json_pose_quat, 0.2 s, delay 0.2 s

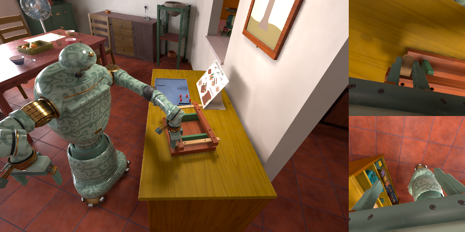R 387 -425 230, 0 0 -100, -86 -51 0, 110. L 670 64 116, 0 0 -100, -65 76 0, 23. Base. Camera 937 -518 851, -32 70 -64, 88 47 6
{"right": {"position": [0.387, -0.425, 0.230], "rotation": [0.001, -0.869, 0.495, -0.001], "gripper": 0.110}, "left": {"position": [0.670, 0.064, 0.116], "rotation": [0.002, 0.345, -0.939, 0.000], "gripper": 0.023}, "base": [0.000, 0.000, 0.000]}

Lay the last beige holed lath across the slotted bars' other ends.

{"left": {"position": [0.677, 0.070, 0.117], "rotation": [-0.001, 0.344, -0.939, 0.000], "gripper": 0.000}}
